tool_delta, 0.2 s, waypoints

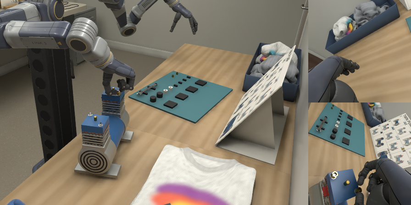R -87 449 848, 0 100 1, 81 0 59, 5, tips 15 33 106, 22 60 108, 6 45 70, -10 41 63, -21 40 56. L 170 451 1583, 0 100 0, -99 0 15, 96, tips 15 12 123, 21 -106 124, 4 -106 125, -13 -107 122, -28 -104 102. Base. Camera 1425, 2 49 87, 100 -5 0

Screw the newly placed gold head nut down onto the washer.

R500500500500500500496t493503500i505496500m500500500r500500500l500500500 B500500500
